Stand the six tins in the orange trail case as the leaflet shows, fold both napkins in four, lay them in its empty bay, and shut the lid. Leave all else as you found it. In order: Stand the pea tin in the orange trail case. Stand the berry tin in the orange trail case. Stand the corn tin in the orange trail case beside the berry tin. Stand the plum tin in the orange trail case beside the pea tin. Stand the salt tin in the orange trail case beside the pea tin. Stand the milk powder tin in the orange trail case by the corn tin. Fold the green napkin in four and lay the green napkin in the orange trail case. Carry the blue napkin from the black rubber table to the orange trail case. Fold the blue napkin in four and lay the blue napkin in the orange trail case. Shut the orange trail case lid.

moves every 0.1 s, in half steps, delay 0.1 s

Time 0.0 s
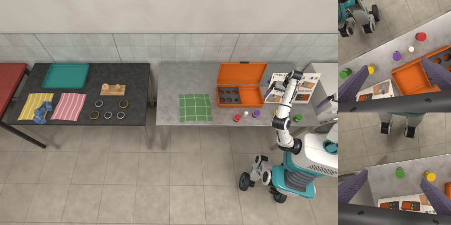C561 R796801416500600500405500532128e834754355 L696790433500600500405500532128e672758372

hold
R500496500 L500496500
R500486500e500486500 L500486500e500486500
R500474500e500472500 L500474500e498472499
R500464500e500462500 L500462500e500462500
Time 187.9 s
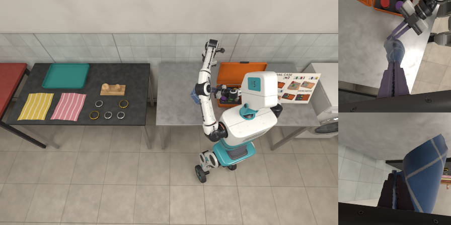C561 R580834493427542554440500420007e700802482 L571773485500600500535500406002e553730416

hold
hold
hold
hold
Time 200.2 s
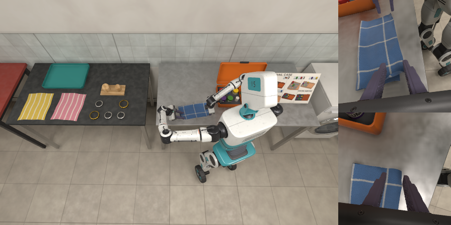C561 R594873455515598516513514402040e647781475 L534871445570570517509515402040e496796365

R499480520489468502500 L526482500511526516500
R496488522491466503500 L528492503511528518500
R496490524491466503500 L530494505511528520500
R496490526491464503500 L532494505511528520500
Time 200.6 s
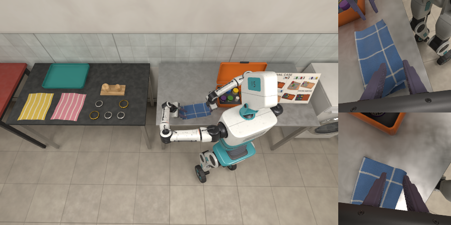C561 R593867459510599512534508406040e653779478 L539866445563577511489522403040e496794366

R495492528491464503500 L532496505513528518500
R497492528489466502500e527500511 L532496505513528518500
R497492528489466504500e523496508 L530496505511528518500
R497492528491466505500e523500508 L531494507511528520500e501490529
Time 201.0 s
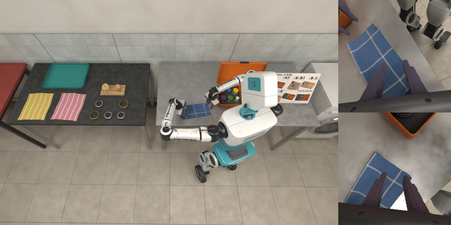C561 R593865465505600507558502418040e659780480 L546865446553585506465528410040e496793370

R498490526491464503500 L531494507511528520500e503486533
R498490526491464503500 L531494507513528518500
R498492526491466505500 L530498505511526518500
R497490528491466505500 L529494507511526520500
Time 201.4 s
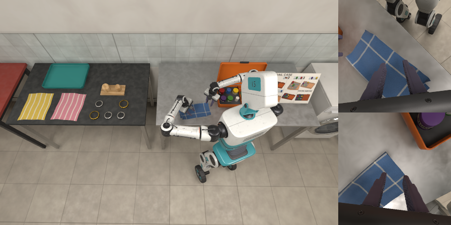C561 R592863471502600500578499437040e663780482 L553864448540591504443528423040e496791377

R497490528491464503500 L531494509513528520500
R498492526491464503500 L531494507513528518500
R498492526491466503500 L529494507511528518500
R500490526489466504500 L529494509511528520500
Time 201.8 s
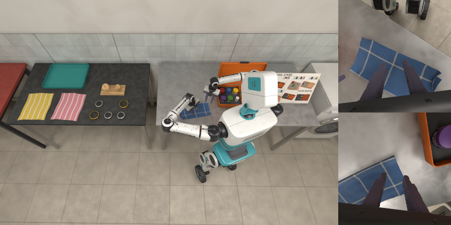C561 R591861477500600493592497460040e666782483 L560863449527596505424525439040e498790385

R500490526489466504500 L531494509511528520500
R500492526491466503500 L531492509511526518500
R498492524493468503500 L527494507511524516500
R499492516495476503500 L519496505508518512500
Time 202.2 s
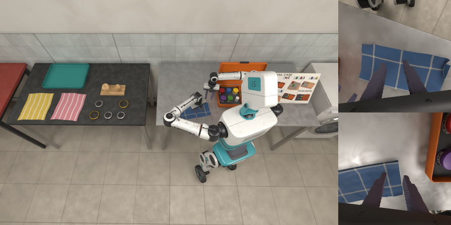C561 R591859483500599486599498485040e665784483 L566861451514599509410517459040e501788395

R500496510496484501500 L515496507505512509500
R499502504498488502500e492498499 L523498510505510507500
R500506500498492500504 L536500514505510507504
R503508496498492500500 L554502519505514509500e536490563
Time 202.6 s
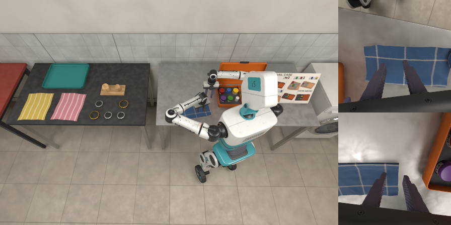C561 R591858485501598482600499500040e664785482 L571861453508599513405511470040e504787401

R501508494498492502507 L568502528506516511507
R501508494498490502500 L576500531508518512500
R501508494498490502500 L574500531508518512500
R501508494498492502500 L557502522507514509500
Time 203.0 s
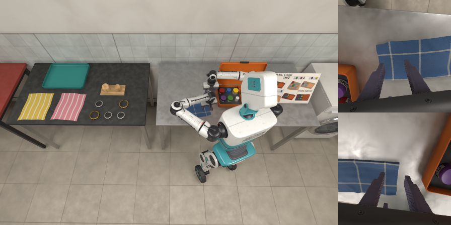C561 R592860484502598481600499506047e664786482 L585861458501598517402505482047e515786417

R501506496498494500500 L538500515505508507500
R500504498 L519500507502504502500
L506500503
hold
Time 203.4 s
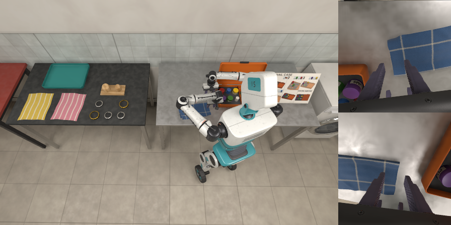C561 R592861483503598479599500511047e663788482 L594861462497598521401499489047e525786426

hold
R500516498500500502500 L498518498
R499536496499500504500 L497538493500500502500
R495558495499502504500e504522499 L495556491499502504500
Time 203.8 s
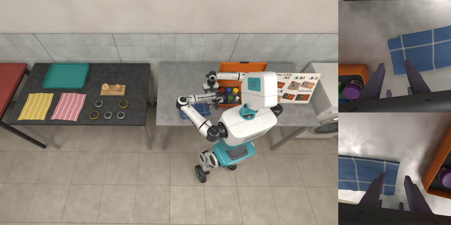C561 R592862483502598479599500511047e663788482 L594862462498598521401500489047e524787426

R495568495501502506500 L495566491501502506500
R497562495 L495562491
R498550498 L499550494500500502500e510522504
R498538500 L500538498
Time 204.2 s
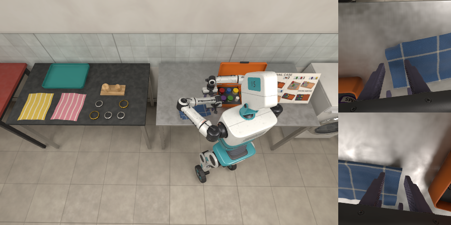C561 R591876482499598479599504510047e664795482 L593876460494598520401496490047e526794426

R500532498500500502496 L500532500500500500495
R500518500 L498518500
R500506500498500500491 L500506498502502500490
R498502500 L498504500
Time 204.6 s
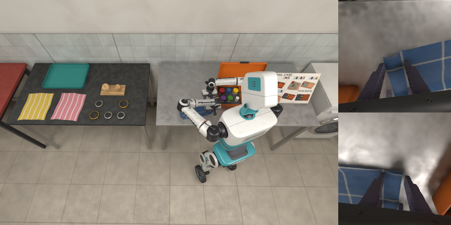C561 R591882481498598479599505510043e664798481 L593882460494598520401496490047e527797427

R496502499498500500492 L496504497500500502490
R496502499 L492504499502500502492
R494500501500500500495 L492504499502500502490
R492502501 L490504498500500500496
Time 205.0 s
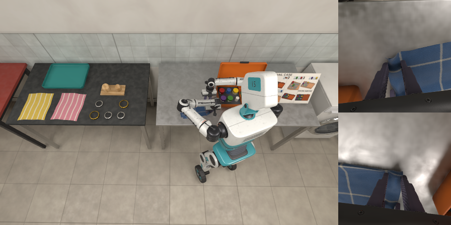C561 R590882481498597478599504510030e663799481 L593882460494597522401496491029e527797426

R494502499498500500495 L490504498500500500492
R494502499498500498500 L492504499502500500500
R494502499498500498494 L492504499502500498496
R494502499 L490504498
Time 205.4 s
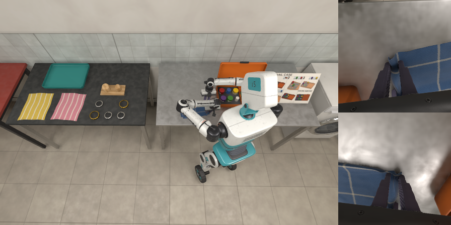C561 R589882481499597477599504510020e661799480 L591882459494597523400496491019e525797425

R494502501498500500495 L492504499500498500494
R494502501 L492504499500500502500
R494502501500500502497 L492504499500500502494
R494502501500500502500 L490504498500500502494
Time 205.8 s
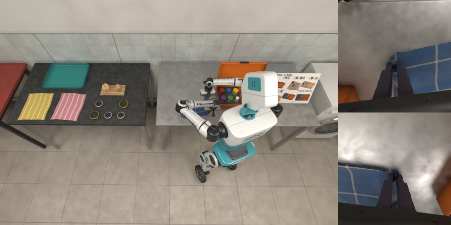C561 R588882481499597476599504510009e659799479 L590882459495597524400497491011e524797424

R494502501498500502500 L492504499501500504500
R492502501498500502500 L490504498
R492504501499502504500 L490504498
R492504499500500502490 L492504497500500502500
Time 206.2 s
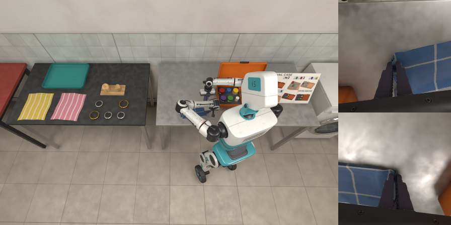C561 R586882481498597474599505510005e658800479 L589882459493596525401495491008e524796424

R494504499498500500500 L492504497
R494504499
L494504499500500500500
R498504500498500500500 L496504499502500500500
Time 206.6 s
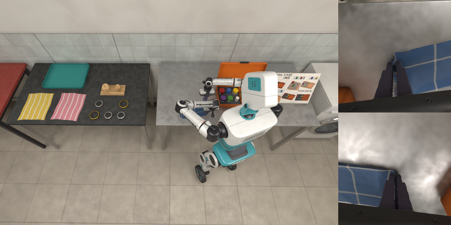C561 R585882481497596474599506510003e657800478 L588882459492596525401494491008e523796424

R500502500 L496502499
R498492500500500498500 L496494499498500498500
R496480499505500497500 L494480499497500495500
R492466499507500495500 L494464499495500493500
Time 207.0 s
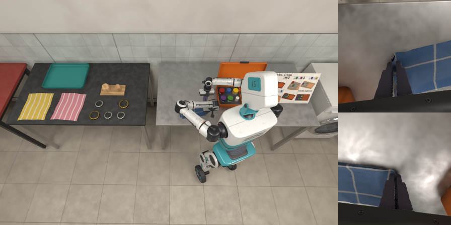C561 R585881481497596473599505510003e657800478 L587882459492596526401494491008e522796423

R492458499507500493500 L492458499493500493500e482468487
R492462499507500495500 L494464501493500495500
R496474499505500497500 L494474501495500495500
R498486500 L498486500
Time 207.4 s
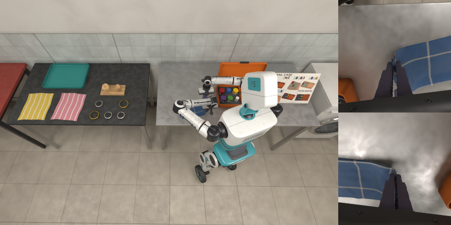C561 R583873481501598479599501510003e654795478 L585874459497598522400499491008e519790420

hold
hold
L500500502
R502502498e498492502 L500502502
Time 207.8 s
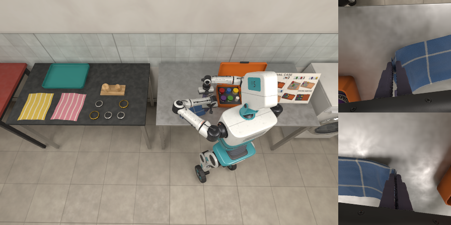C561 R583872481502598479599500510003e654794478 L585872459498598521400500491008e518790419

R510512500 L510510502
R520522503 L520520501
R526528504 L526528502
R530530503 L528532503
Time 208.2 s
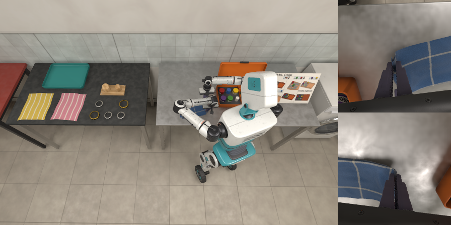C561 R586875481502598479599500510003e656794479 L588875459498598521400500491008e519791421

R526528502 L526528502
R522524502500500498529 L522522502500500500524
R518512501 L518512503
R514502502 L514504500
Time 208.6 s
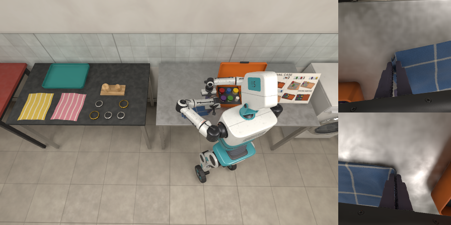C561 R591880481502598479599500510003e661797480 L593880460498598521400500491008e524796425

R512498502 L512498500
R512496502 L512496502
R512496502 L512498502
R510494502500500500504 L510494502500500500504
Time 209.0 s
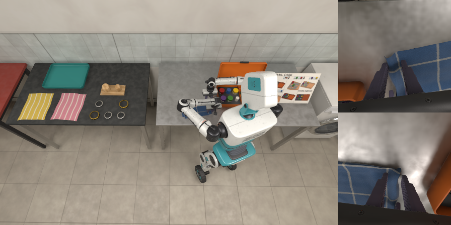C561 R594880482502598479599500510032e664797481 L596880460498598521400500491032e527796426

R502480500 L502480498
R494460499500500500508 L494460499500500500508e488472496
R486440498 L486438498e481460491
R482426497500500500504 L482426497500500500504e482454489
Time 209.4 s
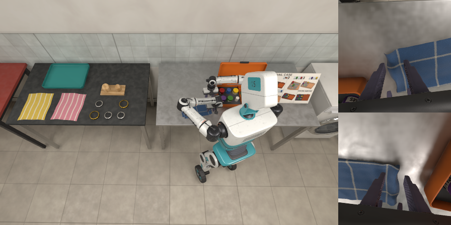C561 R594874482502598479599500510044e665794482 L596874460498598521400500491044e527794427

R486436500 L484436497e482460489
R490454498 L490454498
R494476499 L494476499
R498492500
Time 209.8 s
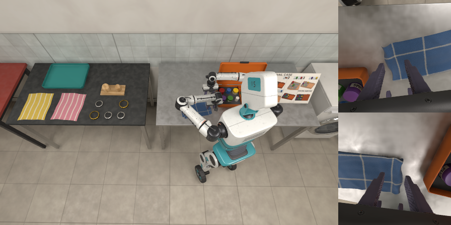C561 R591861481502598480599500510048e663788482 L593861459498598521400500491048e523785424

hold
hold
R504518503500498502497 L505518505500496502500
R507538505499496504495 L511538508500494502500
R511558510499492504500e508524501 L516558511499492504500
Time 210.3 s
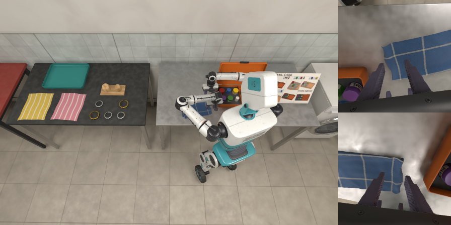C561 R591862482502598480599500511048e663788482 L593862460497598521401499489048e524786425

R511568510499490506500 L518566511501490504500
R509562508499492504500 L515562509501492504500
R507550505502496502500 L509550506500496502500
R502540502502498502500 L504540503
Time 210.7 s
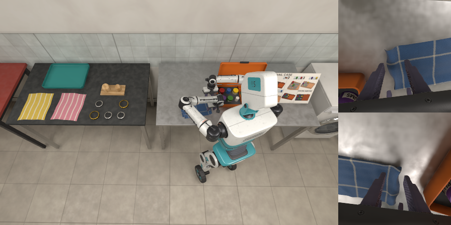C561 R593875483500598478599504517043e665795482 L597876462493598520401496483048e531793430

R500532500500500502495 L500532502500500500494
R500518502 L502518500502500500500
R500506500500500500495 L502506500502500500489
L500504500
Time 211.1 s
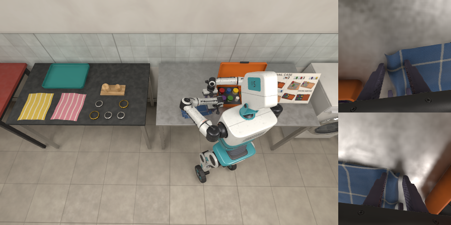C561 R593882484499598479598505517038e665799481 L597882462492598520402496483048e532797430

R498502500498500500495 L496504499500500500485
R496500499 L492504499502500502500e498496500
R494500499498500500495 L492504499502500502493e502492502
R494502499 L490504498
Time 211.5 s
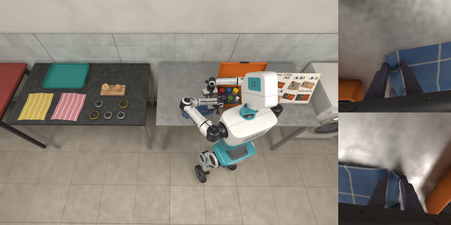C561 R593882484499598478598505517024e664799481 L597882462492597521402496483025e532797430

R494500499498500500494 L490504498500500498496
R492502499 L490504498502500498500
R492502499498500498495 L492504499502500498494
R494502499 L492504497
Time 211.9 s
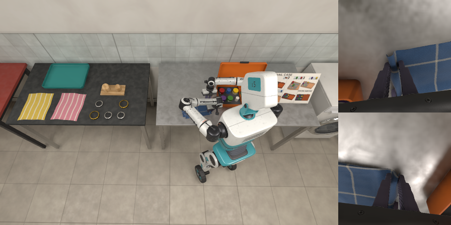C561 R592882483500597477598505518017e663799481 L596882462492597523402496483020e531796429

R496502499498500500496 L492506497500500500495
R496502499 L492506497
R494502499498500500497 L492506497500500502494
R494502499 L490504496500500502494
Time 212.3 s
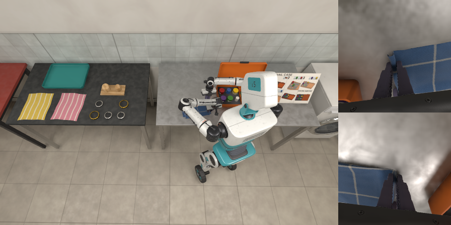C561 R591882483500597476598504517008e661800480 L595882462493597523402497483011e529796428

R494502501500500502500 L490506496499500504500
R494502501499500504500 L492506497
R496502501 L492506497499500504500
R496502501498500502500 L490506496
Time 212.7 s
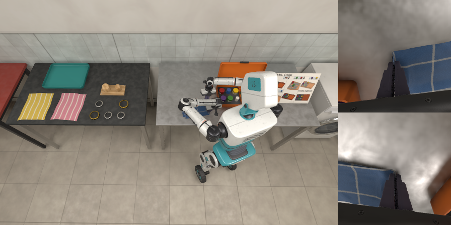C561 R589882483499597475598506518003e660800480 L593882462491597524402495483003e529796428

R494502501 L490506496502500502500
L490506496
R496502501 L493506495
R498502502498500500500
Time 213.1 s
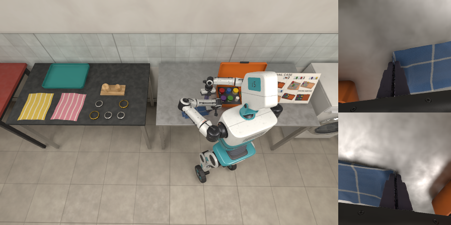C561 R588882483498596473598507518003e660801479 L592882462490596526402494483003e529796428

L497504495500500500500
R498492500502502498500 L494494497498500498500
R494478499505504497500 L494482497497502495500
R492464501507504495500e488466502 L494466497495504493500
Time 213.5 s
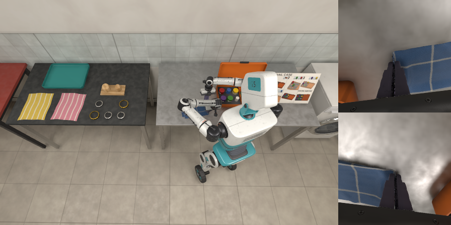C561 R588881483499596473598506517003e659800479 L591881462490596526402495483003e528796427

R492458499509504493500e490464500 L492458497493506493500
R494462499509504495500e494474501 L494462499493504493500
R496474499505504497500e492480501 L496474499495504495500
R498486500e492488501 L496488499
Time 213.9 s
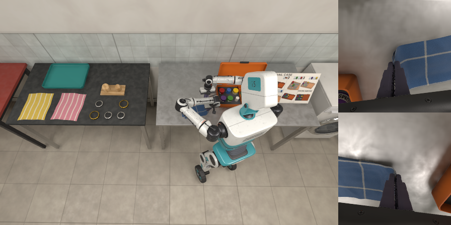C561 R587873482502598479599501514003e657794479 L590874461496597522401499486003e523791424

Re498500500 L498496500
hold
hold
R500502500
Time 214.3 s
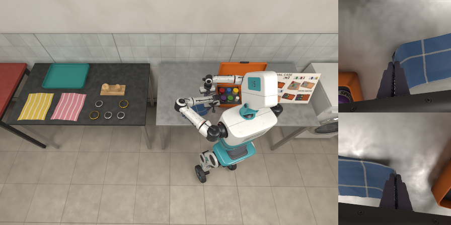C561 R586871482502598479599500513003e657793479 L589872461497598521401500487003e522789423

hold
R498494500 L498494500
R492476499498500500500 L492476499502500500500
R488454498496500499500 L486454498506500501500
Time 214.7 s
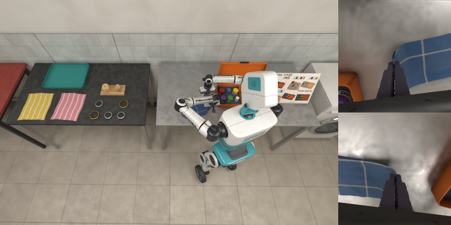C561 R586871482502598479599500513003e657793479 L589871461497598521401500487003e522789423

R485426495492500499500 L482428497508500499500
R487410494490504498500e485458495 L480412499508504501500
R495414493494516499500e504456503 L484414501506516501500e476450472
R505424493498528500500e523460510 L489424502502526500500e480454472
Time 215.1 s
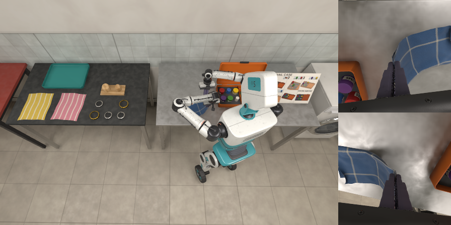C561 R583854481502596473599500510003e654787478 L585854461497596527400500490003e517782419

R511428494498536500500 L495430505500534500500
R515430494498538500500 L497432506500536500500
R519432495498536500500 L497432508500536500500
R521432495500536500500 L499432508500538502500
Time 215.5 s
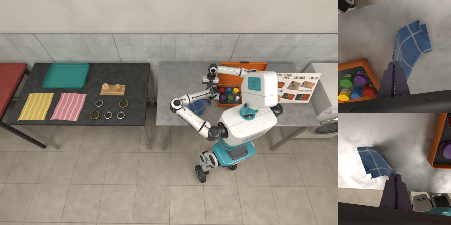C561 R586838480495596473599500484003e661778481 L584839462505596528401500516003e513774413

R523432494500536500500e541460507 L501432506500538502500
R523432494498536500500e542458503 L499432506500536500500
R521432495498538500500e538462500 L499432506500536500500
R521434495498538500500e535462498 L499432508500538500500
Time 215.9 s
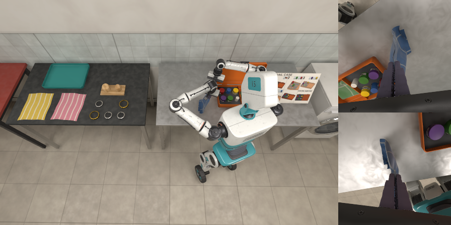C561 R591823479488596476590501457003e671770482 L584824463512596525410500543003e511769409

R523432494498536500500 L499432508500538500500
R523432496500536500500 L499432506500538500500
R523432496500536498500 L499432506500538500500
R523432496498536498500 L499434506500536502500
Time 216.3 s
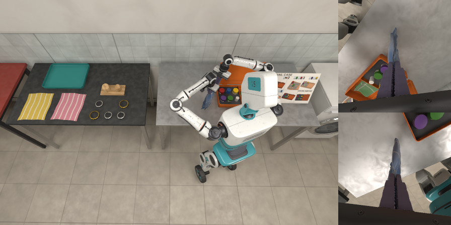C561 R596808478481596480574501433003e680762482 L583808465519596521426500567003e512765408

R521436495498536500500e529460487 L499436506500534502500e517474509
R521442497500532500500 L499442504500532500500
R517456497500524500500 L500456502500524500500
R510472500498514500500 L500472502500516500500
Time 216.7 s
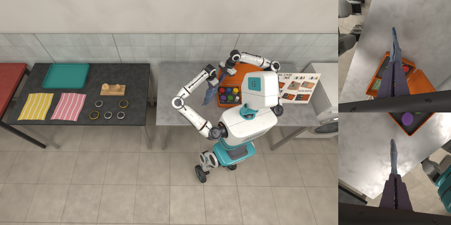C561 R601794477476596486553501415003e687753478 L583794466523596515446500584003e516760411

R504488501498506500500 L498488502
hold
hold
hold
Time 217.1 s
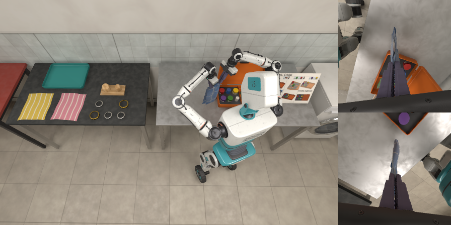C561 R601792477476596486551500414003e688752478 L583792466524596514449500586003e516760411

B500500498
B501500489
B503500474
R504500503 L502500500 B505500458
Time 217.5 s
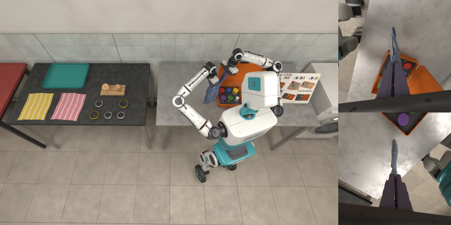C561 R603792477476596486549500413003e689752477 L585792467524596514451500587003e517760413

L504500503 B507500446
R504500502 B509499437
B510499432
B509499430
